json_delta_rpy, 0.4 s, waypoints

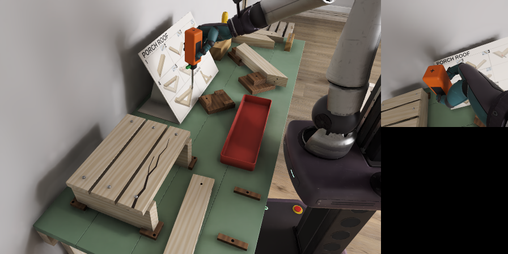R 452 -234 289, 59 56 -58, 69 -72 0, 36, tips 15 19 125, 24 69 125, 6 71 125, -10 43 56, -22 41 51. Base. Camera 420 599 721, 3 -74 -67, -100 -5 0

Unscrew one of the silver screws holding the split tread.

{"arm": {"position": {"x": 34.9, "y": 173.8, "z": 16.8}, "rotation": {"roll": 0.2, "pitch": 0.1, "yaw": 21.2}, "grip": 0.23, "thumb": {"thumb_x": 3.5, "thumb_y": 33.0, "thumb_z": -10.1}, "index": {"index_x": -1.8, "index_y": -16.2, "index_z": -4.9}, "middle": {"middle_x": -0.9, "middle_y": -14.9, "middle_z": -5.9}, "ring": {"ring_x": -0.1, "ring_y": 0.3, "ring_z": -0.2}, "little": {"little_x": 0.4, "little_y": 0.0, "little_z": 0.0}}}
